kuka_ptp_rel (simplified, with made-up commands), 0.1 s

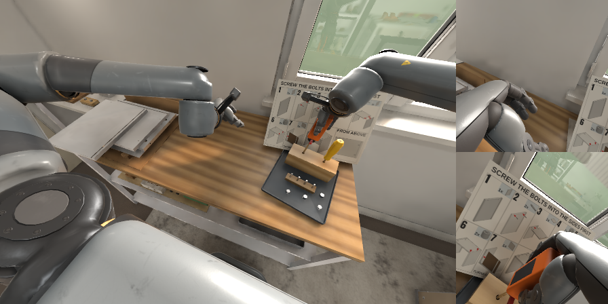R joints 96 57 -90 90 -110 64 -109, 636 -102 985, 1 0 -100, 98 -18 1, 36, tips 16 21 123, 26 73 125, 6 74 124, -14 66 121. L joints 74 93 -69 138 -136 65 -38, 521 170 1027, 52 -48 -71, -68 -74 0, 49, tips 17 -14 124, 27 -79 125, 6 -80 125, -16 -81 121. Torso joints 620. Base. Head 23 51. Camera 120 29 1374, 58 24 -78, 39 -92 0

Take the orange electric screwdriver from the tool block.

R: PTP_REL {A1 0.87, A2 1.09, A3 0.35, A4 1.26, A5 0.47, A6 1.45, A7 0.81}
R: GRIP(21.2)
R: SET_thumb({thumb_x 1.6, thumb_y -0.2, thumb_z -0.1})
L: PTP_REL {A1 0.02, A2 0.06, A3 0.02, A4 0.09, A5 0.01, A6 0.03, A7 0.03}
L: GRIP(49.1)
